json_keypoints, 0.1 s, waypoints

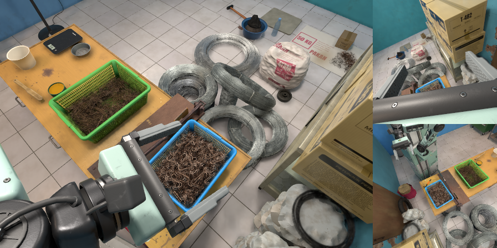R 544 -464 690, 82 -45 -36, -51 -85 -9, 110. Camera 432 -508 996, 46 23 -86, 43 -90 -1
{"arm": {"points": [446.2, -410.4, 733.1, 577.5, -408.9, 696.0, 511.1, -520.0, 684.1]}}

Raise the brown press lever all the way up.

{"arm": {"points": [508.0, -405.6, 696.2, 638.7, -406.4, 657.2, 570.5, -516.6, 647.1]}}
